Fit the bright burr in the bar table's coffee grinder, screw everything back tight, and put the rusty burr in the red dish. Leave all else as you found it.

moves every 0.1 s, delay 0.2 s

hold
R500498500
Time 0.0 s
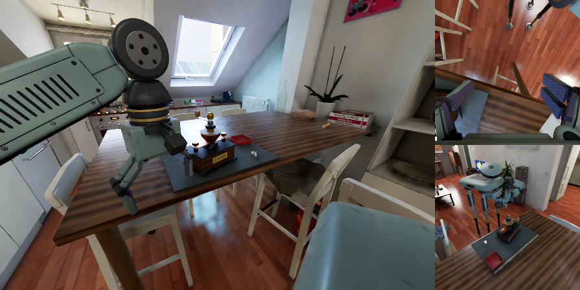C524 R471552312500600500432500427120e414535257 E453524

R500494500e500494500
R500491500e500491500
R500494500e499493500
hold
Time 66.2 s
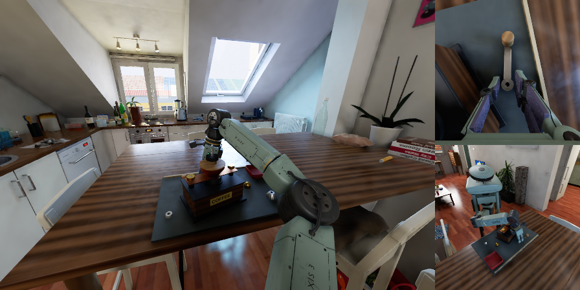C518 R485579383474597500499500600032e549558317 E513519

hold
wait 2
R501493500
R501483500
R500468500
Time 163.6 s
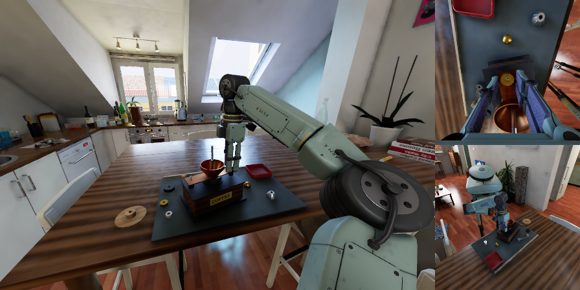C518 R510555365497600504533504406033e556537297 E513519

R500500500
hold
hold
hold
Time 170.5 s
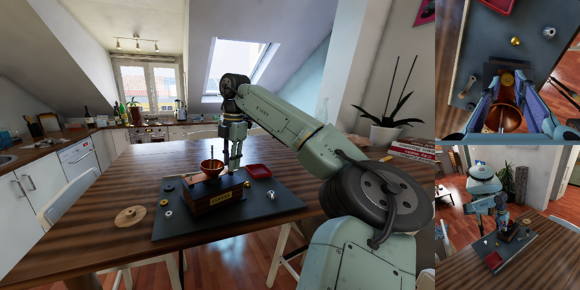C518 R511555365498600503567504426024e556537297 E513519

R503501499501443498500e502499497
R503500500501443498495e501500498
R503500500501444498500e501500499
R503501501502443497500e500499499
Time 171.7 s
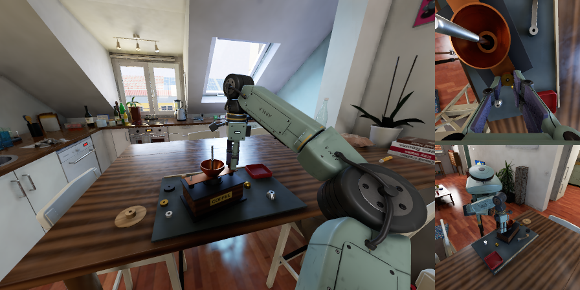C518 R513555366497600502486497599023e557539298 E513519

R499500502503442498500e500500501
R498501502502443498500e499500500
R498501502502443498500e499499500
R498501501502445498500e499500501
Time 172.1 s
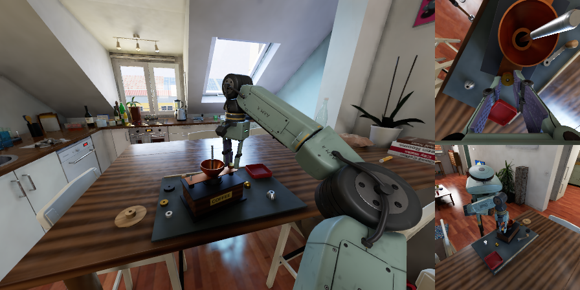C518 R512555367498600503417496556023e556539299 E513519

R498501501501457498500e499500501
R499501501501472499510
R500501502500494500509e499497499
R501501504500515500500
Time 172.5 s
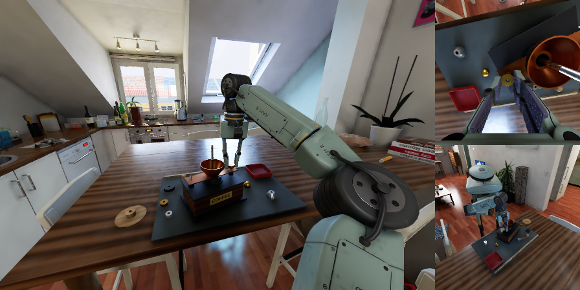C518 R511554367497600503401498489023e555539299 E513519

R503500503499536500500
R504499501499550501500
R505500500499555502500e502495493
R506500498499556502500e504500496
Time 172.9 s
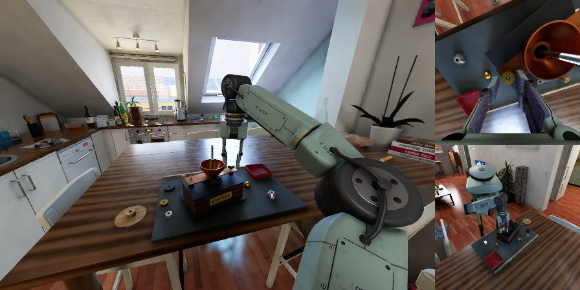C518 R512555368498600503402497521032e555537298 E513519

R505500497499557502500e504501496
R503500495499558502500e504500495
R501500494499556502500e504500496
R500500494499557502500e504500497
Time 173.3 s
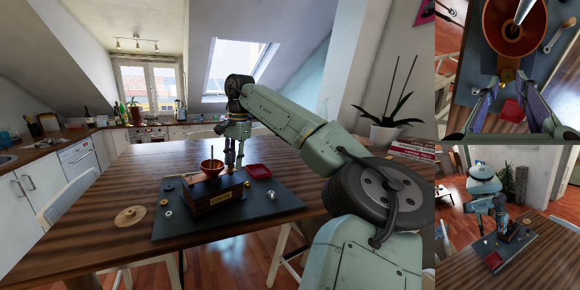C518 R514555367498600503450496586032e556535296 E513519

R498500495498556502500e502500498
R497500496498557502500e501499499
R496500497499558502500e500500500
R495500499499557502500e499500501
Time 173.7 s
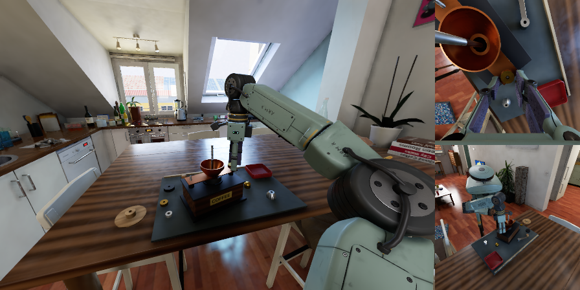C518 R514555365498600503531498595032e557535294 E513519

R496501500499558502500e498500502
R496500502498558502500e498500503
R497500502499557502500e498500503
R498500503499557502500e498500503
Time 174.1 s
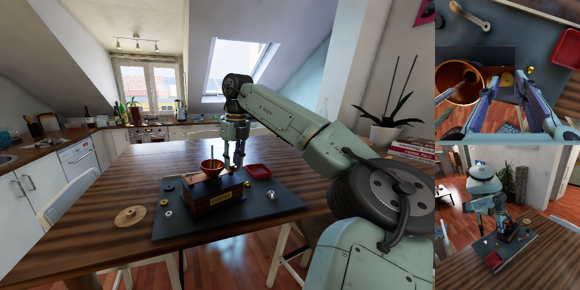C518 R512555365498600504592501540032e557535294 E513519

R499500502499558502500e498501502
R500500502498558502500e498500502
R499500500499557502500e499500501
R496500498499555502500e500500500
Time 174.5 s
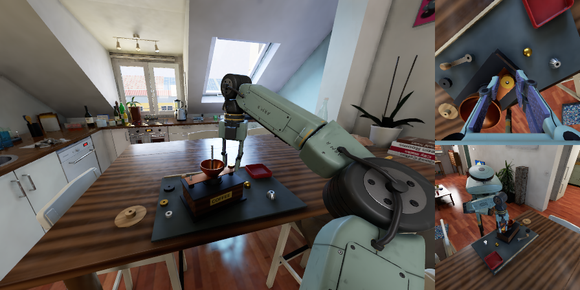C518 R512555366498600503591504458032e556535295 E513519

R496500498499543501500e500500500
R498500500499530501500e499499501
R500500500500515501500
hold
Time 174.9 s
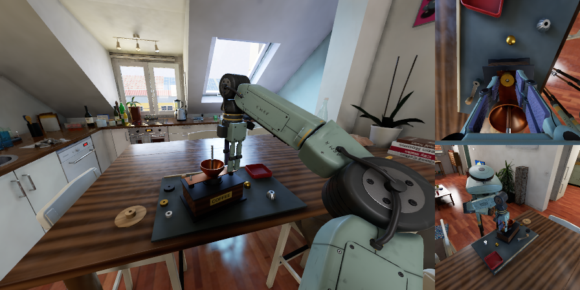C518 R510555365498600503541504409032e556535296 E513519

hold
hold
R499500500500490499487
R499500500500478499500
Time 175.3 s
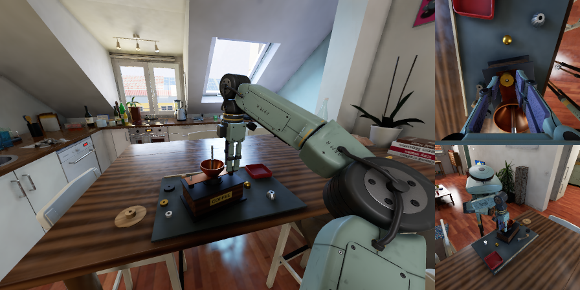C518 R510555365497600504533505406032e556535295 E513519

R500500499500463498500
R501500499501451498500
R502500499501444498500e503506503
R502500499501442498493e502501499
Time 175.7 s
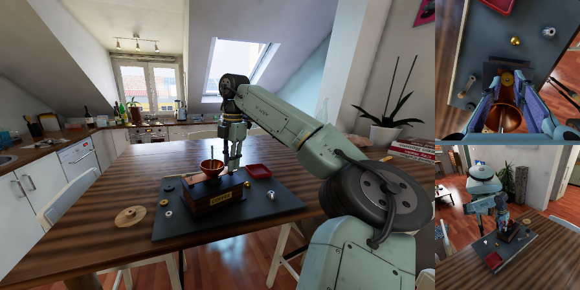C518 R510555365498600503567503426025e556537297 E513519

R502500500501443498500e501499498
R502500501501442498500e500499498
R503500501502442498500e501499498
R502500502502442497500e500499499
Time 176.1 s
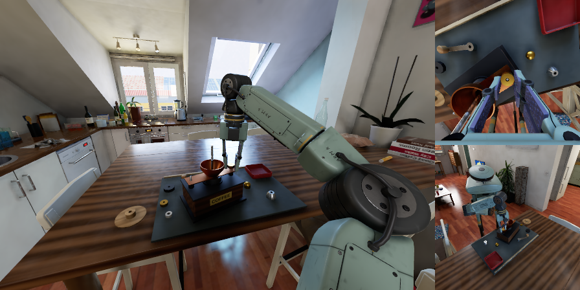C518 R511555364497600503600503501024e557539298 E513519

R502500502502443497500e499499499
R501500503502443498500e499498499
R501500503502443498500e499499499
R500500503503444498500e499499500
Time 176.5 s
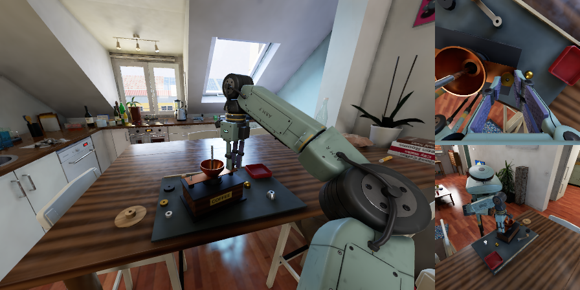C518 R513555365497600502565500576024e557539298 E513519

R499499503503444498500e499499500
R499499503503443498500e500499500
R499499503503442499500e500499500
R498499503503442499500e500500500
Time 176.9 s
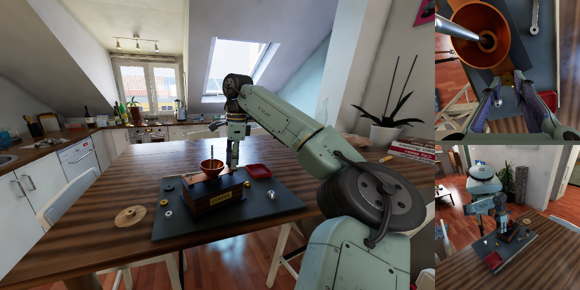C518 R513555366498600502487498599024e556538298 E513519

R497499502502443499500e499500500
R497499502502443499500e499500500
R497499501502442499500e500500500
R497499501502445499500e500500500
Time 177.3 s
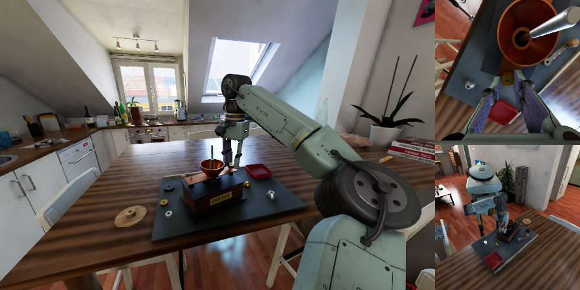C518 R512555367498600502417497556024e555538299 E513519

R497499500501457499500e499499500
R498499500501472499510
R499499502501494499508
R500499503500515499500
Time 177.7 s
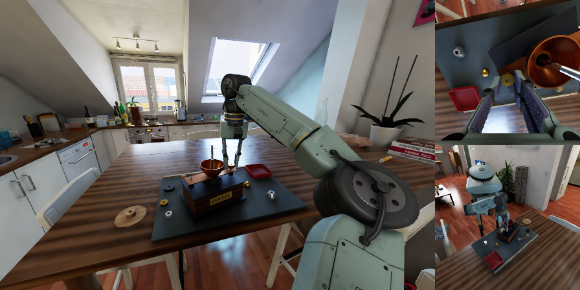C518 R511555367497600503401497489024e555538299 E513519

R503500503499536500500
R505501502499551502500
R506501500499557502500e502494493
R506500498499556502500e503499495
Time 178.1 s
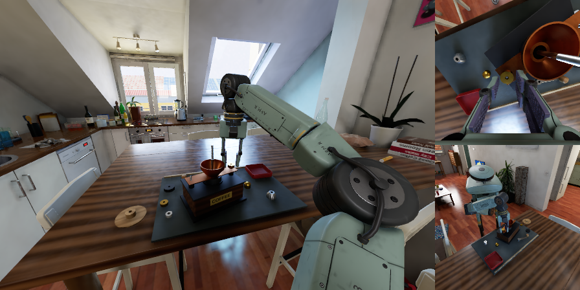C518 R512554368498600503402498520032e554537299 E513519

R505500496499557502500e504500496
R504500495499556502500e504500496
R502500494499557502500e504499496
R500500494499557502500e504500497
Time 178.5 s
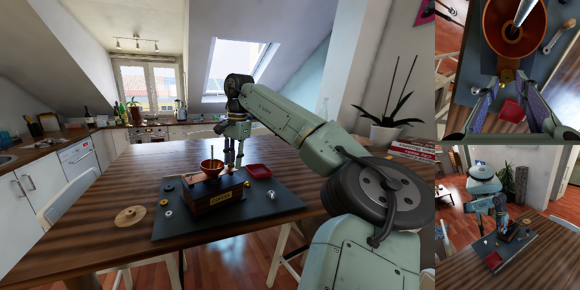C518 R514554367498600503449496586032e555535296 E513519

R498500495499558502500e503500498
R496500496498558502500e501500499
R496500497498558502500e499499500
R495500499499557502500e499500501
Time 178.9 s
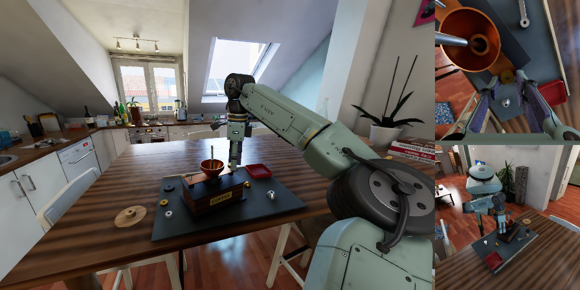C518 R514555365498600504530497595032e557535295 E513519

R495500500499558501500e498500502
R496500501499557502500e497500503
R498500503499557502500e498500503
R499500503499556502500e498500503
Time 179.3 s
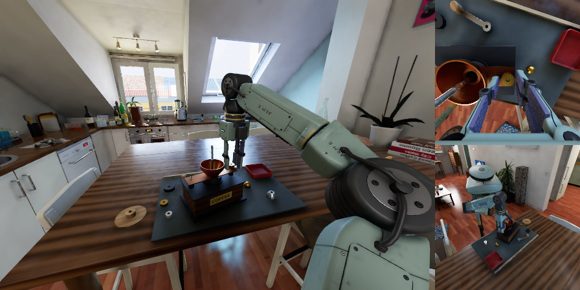C518 R512555365498600503592500539032e556535295 E513519

R499500502499557502500e498500502
R500500502499557502500e499501501
R498500500499558502500e499500501
R496500498499556502500e500500501
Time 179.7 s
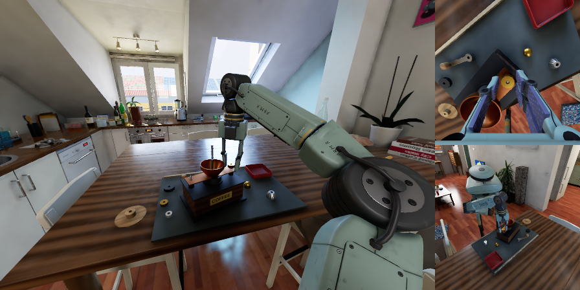C518 R511554366498600503591503459032e556535296 E513519

R496500498499544501500e499500501
R498500500499530501500e499500501
R500500501499516501500
R500500500
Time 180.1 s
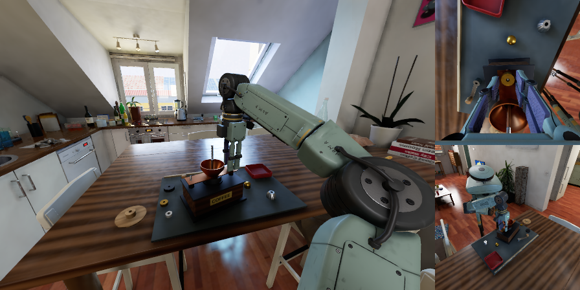C518 R510554365498600503542504409032e555535296 E513519

hold
hold
R501500500501490499486
R502500499502478499500
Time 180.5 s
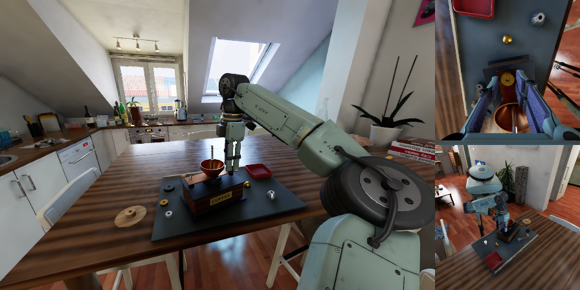C518 R510554365498600503533504406032e555535296 E513519

R502500498501463499500
R502500498501450498500
R502500499501444498500e502506503
R502500498501442497500e501500499
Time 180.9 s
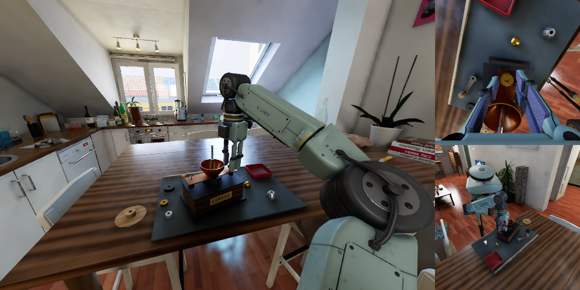C518 R511554365498600504568504426032e556537297 E513519

R502500498501444497500e501499498
R503500499501444498500e502500498
R503500500501443498500e501500499
R503500501501442497500e501500499
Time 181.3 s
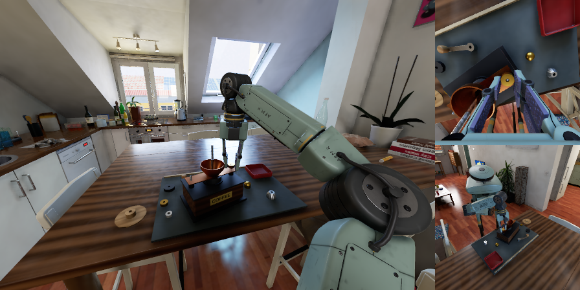C518 R512554364498600504600502502025e557539298 E513519

R503500501501444497500e500499500
R503500502501443497500e499499500
R503500502502442497500e499499500
R502500503502442497500e499499500
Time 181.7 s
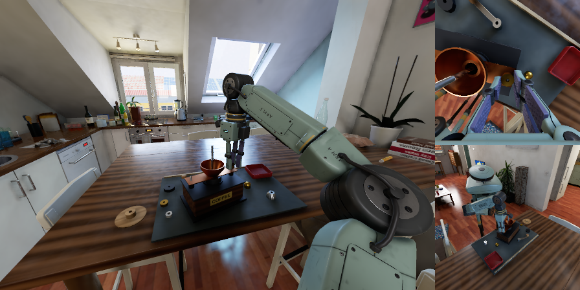C518 R513555365497600504565499576024e558539298 E513519

R502500503502443497500e498498500
R501500503503443497500e499498500
R500500503503443497500e499499500
R500500503503443497500e499499500
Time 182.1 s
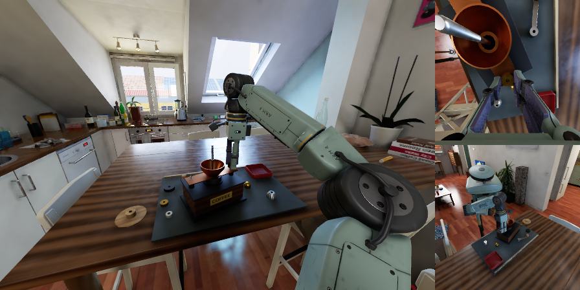C518 R513554366497600502487497599024e557539298 E513519

R499500503503443498500e499500500
R499500503502442498500e500500500
R498500502502444498500e500500500
R498500502502446498500e500500500
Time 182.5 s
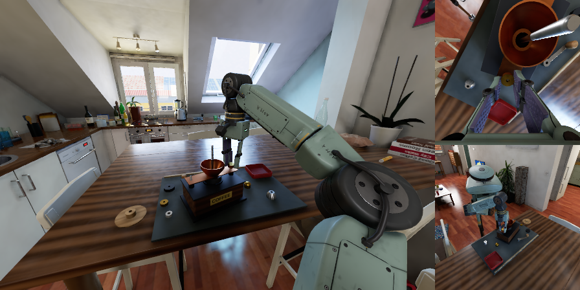C518 R512554367498600503416497555024e556538299 E513519

R498500502501456498500e499500500
R499500502501473499510
R500500503501494499508
R501500504500515500500e497493496
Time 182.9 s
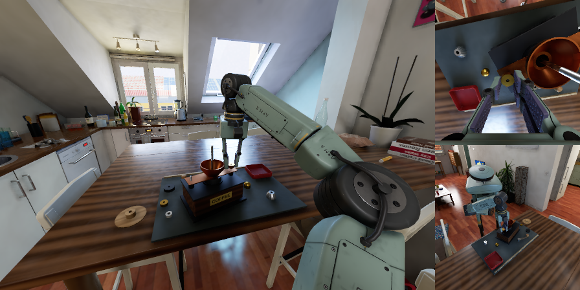C518 R511554367497600503401498488024e556539299 E513519

R502500503499536501500
R504499502499550502500
R506500500499557502500e501496494
R506500498499557502500e504500496
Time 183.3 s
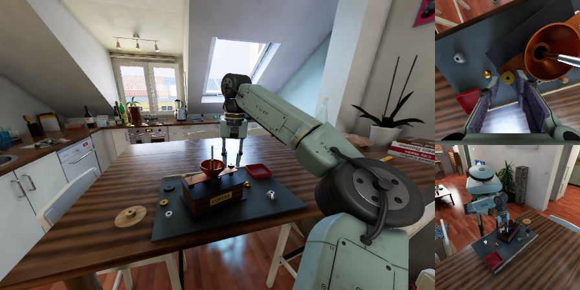C518 R512554368498600503402497519032e555536298 E513519

R505501497499557502500e505501496
R503500495499557502500e505500496
R501500494499558502500e504500496
R500500494499558502500e503500496
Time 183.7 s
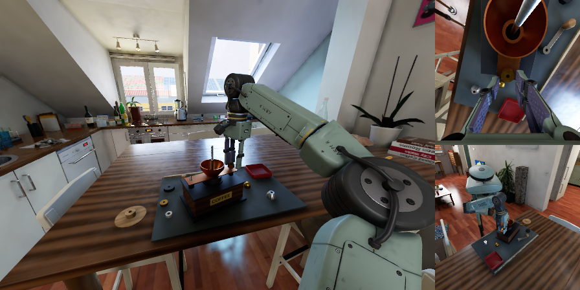C518 R514554367498600504449496586032e556535296 E513519

R498500495499558502500e502500497
R497500496499557503500e502500498
R496500497499556503500e500500500
R495500499499558502500e499500501
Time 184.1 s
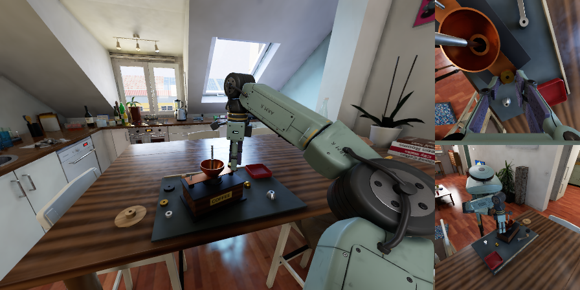C518 R514554365498600504530497595032e557535294 E513519

R495500500499557502500e498500503
R496500501499557502500e498500503
R498500502499556503500e498501503
R499500503499557503500e498500502
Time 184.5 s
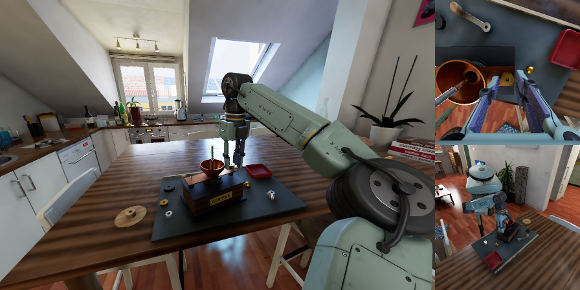C518 R512554365498600504592500540032e557535295 E513519

R499500503499557502500e498500502
R499500502499558502500e498500502
R498500500499556502500e499500501
R497500498499555503500e500500500
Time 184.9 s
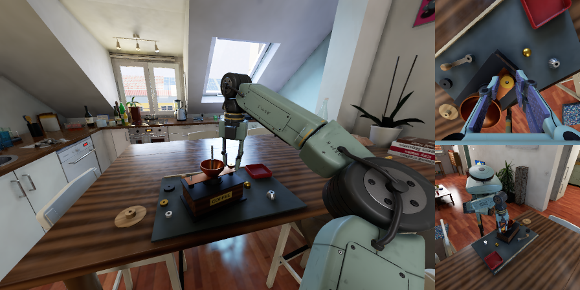C518 R511554366498600504591503458032e556535295 E513519

R497500498499543502500e500500500
R498500500499530501500
R499500500500515501500e500500501
hold
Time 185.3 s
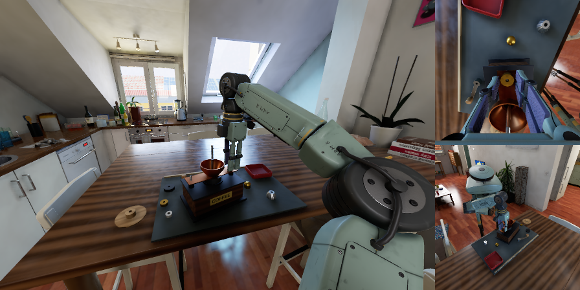C518 R510554365498600504542504409032e556535296 E513519

R501500500500500500500
hold
R499500500500498500482
R500500500500490500500
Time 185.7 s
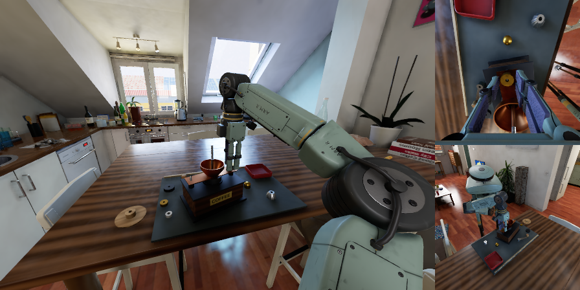C518 R510554365498600504534505406032e556535296 E513519

R500500499500479499500
R500500498500463498500
R501500498500450498500e502507505
R501500498501444498500e502503501
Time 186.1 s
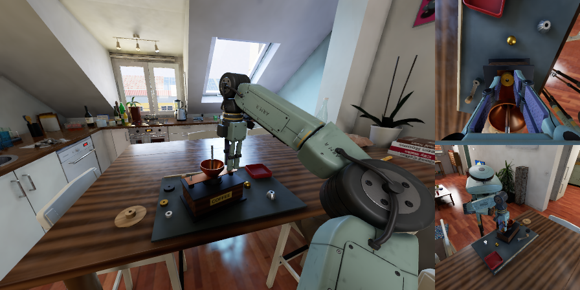C518 R510554365498600504553504416024e556536297 E513519

R502500499501443498500e502502499
R502500499501442498500e501500499
R502500500501442498500e500499499
R502500500501442497500e500499499
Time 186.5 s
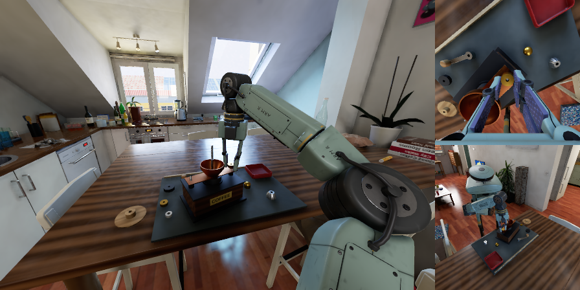C518 R511554364497600503598503481023e557538298 E513519

R502500501502443497500e500499499
R502500501502443497500e500499499
R502500502502442497500e499499499
R501500502503443497500e500499499
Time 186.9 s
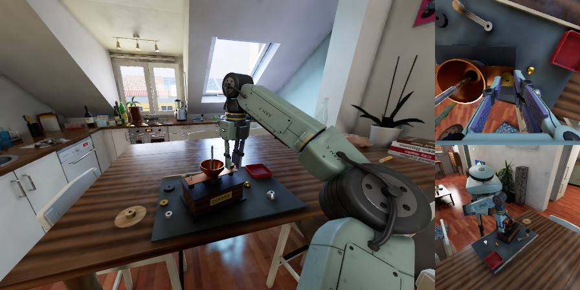C518 R512554365497600502580501560023e557538298 E513519

R501500502503442498500e500499499
R500500503503442498500e500499499
R500500503503443498500e500499499
R499500503503442498500e500500500
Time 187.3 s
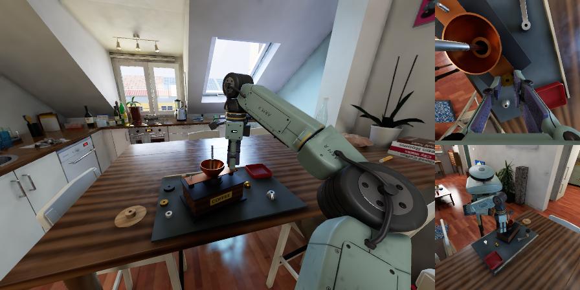C518 R513554366498600502508498600023e556538298 E513519

R499500503503442499500e500500500
R498500503502443499500e500500500
R498500502502442499500e499500501
R498499502502442499500e499499500
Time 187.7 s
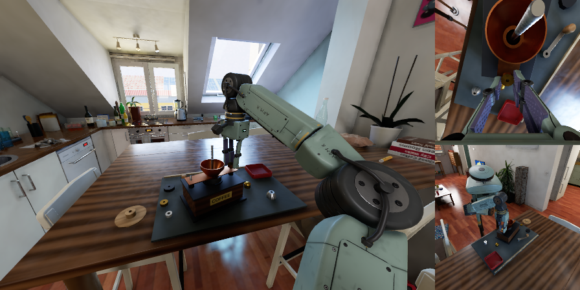C518 R512554367498600502431497572023e555538299 E513519

R497498502502446498500e498498500
R497496501502457498500e498496499
R498495501502471499500e497496499
R499495501502484499500e497496499
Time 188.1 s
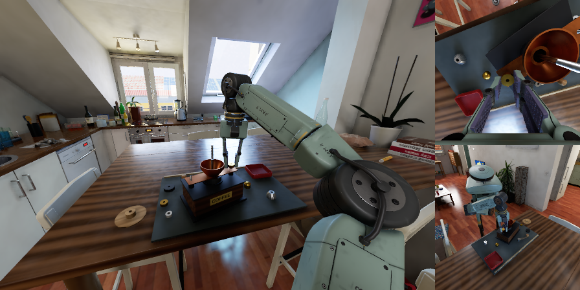C518 R511554367497600502400497500023e555538299 E513519

hold
hold
hold
R500495503501510499510
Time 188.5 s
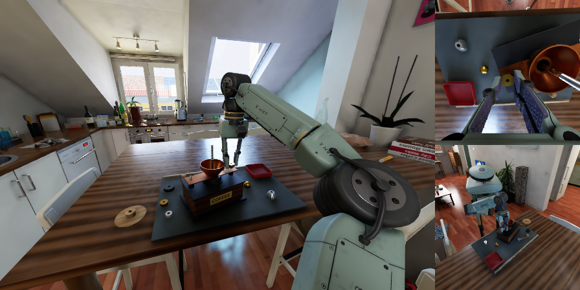C518 R511554367497600502402498479023e555537299 E513519

R500495504501522500500
R502496504501537500500
R505500502500549501500e501497497
R506501500499556502500e503501498
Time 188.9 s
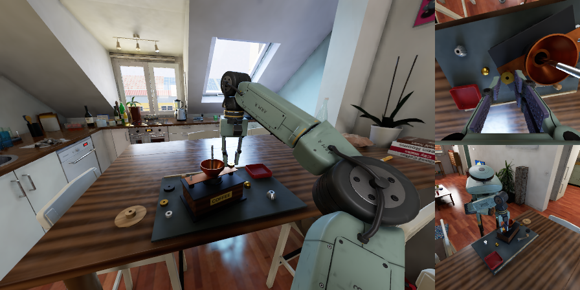C518 R511553368497600503400497500030e554536299 E513519

R506502498499555502500e504501497
R505501497499555502500e504500496
R503500496499555502500e504500496
R502501495499556502500e504500496
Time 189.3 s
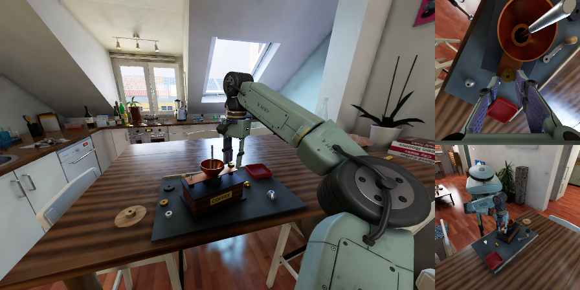C518 R514553368498600503431496572033e554535297 E513519

R500501494499556502500e504499496
R499501494499556502500e503499497
R497501495498557502500e502499498
R496501497498556502500e500500500
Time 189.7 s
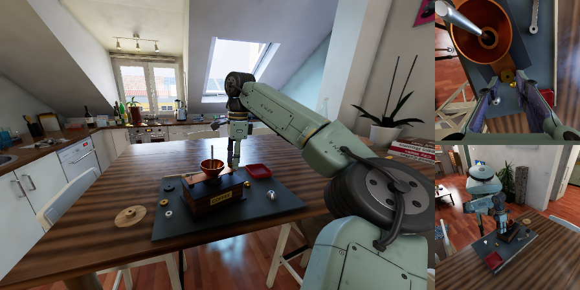C518 R514553366498600504506496600033e556535295 E513519

R495501498499557502500e500500501
R496501499499556502500e499501501
R497501500499554502500e499500501
R497501500499542501500e499500501
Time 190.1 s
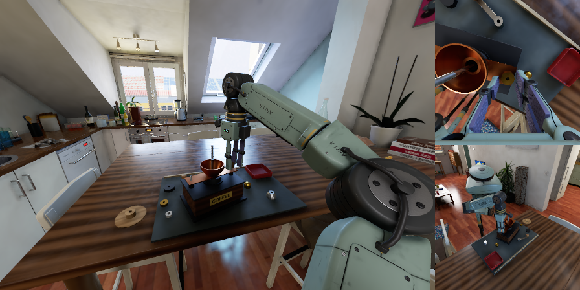C518 R513554364498600504577499563033e557535295 E513519

R498500500499527501481
R500500500500506500500e501503502
R501500500501486500500
R501500500501467499500
